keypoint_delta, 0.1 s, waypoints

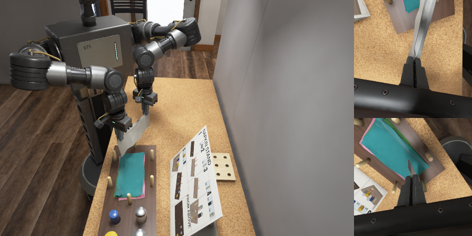R -204 702 674, -1 100 0, -89 -1 45, 2. L -113 701 855, -1 100 0, -89 -1 45, 2. Base. Camera 934, 4 65 76, 100 -6 0

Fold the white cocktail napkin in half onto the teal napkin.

R500500500495500501503500497 L500500500504500498496500502 B500500499
